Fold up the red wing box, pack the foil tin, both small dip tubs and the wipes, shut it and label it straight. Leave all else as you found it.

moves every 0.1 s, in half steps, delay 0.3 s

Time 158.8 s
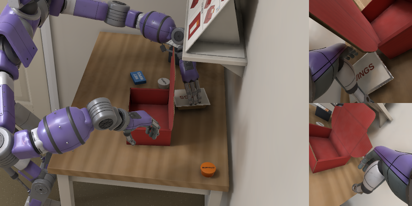C539 R498742503517598512580479556045t515517624i521576625m504577625r487578622e403719464 L543768596517599503484500599096t515524616i521382617m504381618r487381615e469714652

L500518500
hold
L500500500
hold
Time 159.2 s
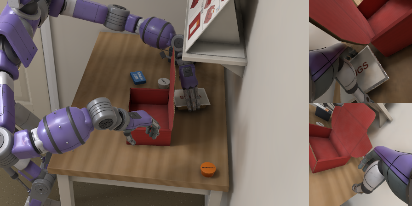C539 R498742503517598512580479556045t515517624i521576625m504577625r487578622e403719464 L543775595516599503484500599096t515524616i521382617m504381618r487381615e469717650

Lt494499501m500502502r499502502
Lt495493504m500507502r499507503
Lt495488506m499507502r498507503
Lt494492503m499507502r498507503
Lt493485503m500507501r499507502
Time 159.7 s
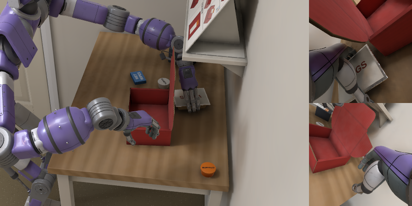C539 R498742503517598512580479556045t515517624i521576625m504577625r487578622e403719464 L543776595517599503484500599096t514524616i521382617m504382618r487381615e469718650

Lt492482503m500507501r500507502
Lt494482503m500506501r500507502
Lt496484503m500505502
Lt498486502
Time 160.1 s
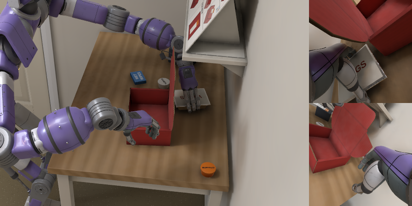C539 R498742503517598512580479556045t515517624i521576625m504577625r487578622e403719464 L543776595517599503484500599096t506513621i521382617m503391621r485390619e469718650

Lt499487502m500504501r501508502
hold
Lt500490502r501509502
hold
L500498500
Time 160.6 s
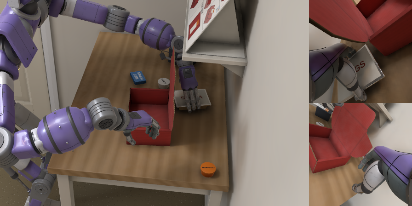C539 R498742503517598512580479556045t515517624i521576625m504577625r487578622e403719464 L543776595517599503484500599096t501505623i521382617m503394622r484389618e469718650

L501484503
L501468509
L501462530
L499466553
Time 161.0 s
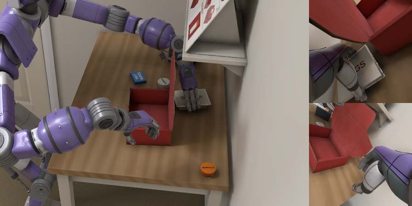C539 R498742503517598512580479556045t515517624i521576625m504577625r487578622e403719464 L543775595516599503484499599096t502506623i521382617m503395622r484390618e469718650

L495472569
L488480577500502500500
L483486585
L474488591500502500500
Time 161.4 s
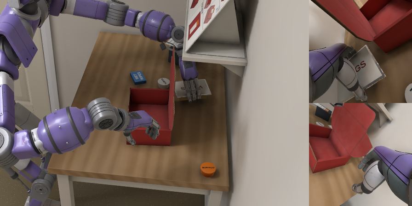C539 R498742503517598512580479556045t515517624i521576625m504577625r487578622e403719464 L542768604517599503484500599096t503506623i521382617m503395622r484390618e468715656

L456484584500504500500
L438480568499504502500
L419472544499504502500
L402470521500506500500
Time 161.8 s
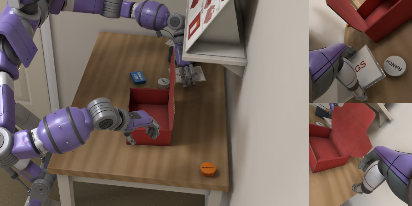C539 R498742503517598512580479556045t515517624i521576625m504577625r487578622e403719464 L537765622517598503486500599096t503506623i521382617m503395622r484390618e462713669

L397468506500508500500
L401466497499508502500
L407466475499508502500
L418470450499508502500
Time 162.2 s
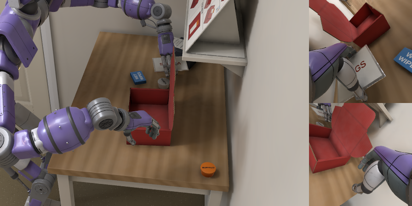C539 R498742503517598512580479556045t515517624i521576625m504577625r487578622e403719464 L519759630518598502490500599096t503506623i521382617m503395622r484390618e448711687

L447476420499508502500e513494494
L477482404499506502500
L492486397499506502500
L498488397498506499500
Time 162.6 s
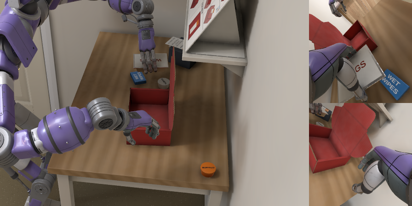C539 R498742503517598512580479556045t515517624i521576625m504577625r487578622e403719464 L500752623518598501496499600096t503506623i521382617m503395622r484390618e439707695

L501492400498504499500
L504496405
L504500410
L505500414e544504435
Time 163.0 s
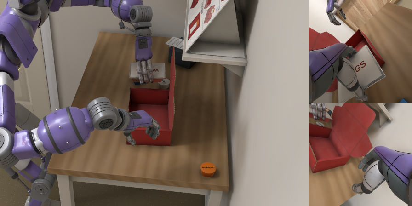C539 R498742503517598512580479556045t515517624i521576625m504577625r487578622e403719464 L498750600517599500500500600096t503506623i521382617m503395622r484390618e450709686

L505502412
L507504419
L506520449
L508530479
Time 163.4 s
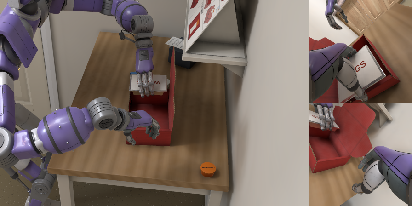C539 R498741503517598512580479556045t515517624i521576625m504577625r487578622e403719464 L500750580517599500500500600096t503506623i521382617m503395622r484390618e461712672

L506522496
hold
hold
hold
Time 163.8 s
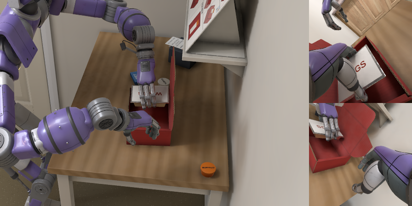C539 R498742503517598512580479556045t515517624i521576625m504577625r487578622e403719464 L501754571517599500500500600096t503506623i521382617m503395622r484390618e466715662

L502520501
L502540501
L503548499
L503548499
L503548499
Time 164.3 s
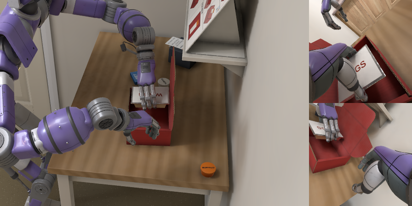C539 R498742503517598512580479556045t515517624i521576625m504577625r487578622e403719464 L502756571517599500500500600096t503506623i521382617m503395622r484390618e465716661

L503544499
L502534501
L500524500e498504499
L500522500
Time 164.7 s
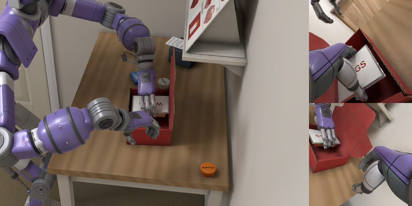C539 R498742503517598512580479556045t515517624i521576625m504577625r487578622e403719464 L502767571517599500500500600096t503506623i521382617m503395622r484390618e463721661

L500518500
L499510502
hold
L500500500
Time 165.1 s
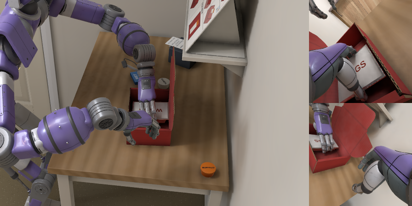C539 R498742503517598512580479556045t515517624i521576625m504577625r487578622e403719464 L503774571517599500500500600096t503506623i521382617m503395622r484390618e463723660

hold
Ri500501500
Rt500497501i500505501m500501501r500499499
Rt500488502i501512502m501509502r501486494
Rt500479500i502521500m501519501r502467475
Rt500477498i502520499m502524500r502466457
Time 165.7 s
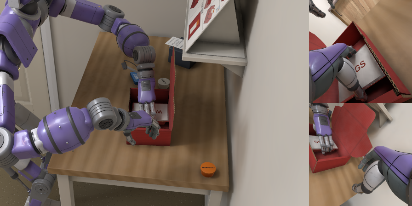C539 R498742503517598512580479556045t515517624i521576625m504577625r487578622e403719464 L502775571517599500500500600096t503506623i521382617m503395622r484390618e462724660

Rt500483497m502519498r503482455
Ri501508498r501496472
Rr500499491
Rm500501500r500500497
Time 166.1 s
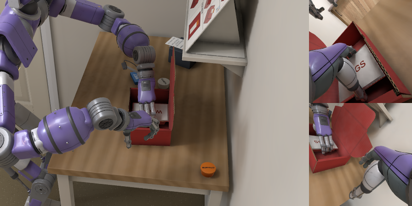C539 R498742503517598512580479556086t515496625i523598626m505596627r489544595e403719464 L502775571517599500500500600096t503506623i521382617m503395622r484390618e462724660

Rt500502501i500496501m500496500 Lt499492501m500502500r501506502
Rt500508501i500489501m500491500 Lt500497500m500501500r500502501
R504500501t500512501i500487500m500488500 L501500498t500501500m500499500r500499500
R526502505494498498500t500513501i500490500m500488500 L500500496t500502499i500498498m500499499r500499499
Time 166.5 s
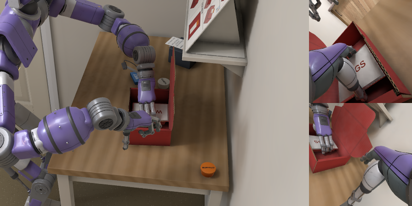C539 R498742503517598512580479556096t515488623i524606624m506606625r490540567e403719464 L502775571517599500500500600096t503506623i521382617m503395622r484390618e462724660

R552504509486496497500i500496500m500495500 L500500496t500502499i500497498m500498499r500498498
R576510509479496494500i500498500m500496500 L501500496i500496497m500497498r500498498
R587518503477496493500t500495499 L501500496t499503498i500496497m500495497r500496497
R590522500475496493500t501504501i500494500m500493500r500500498 Lt499503498i500499499r500498499
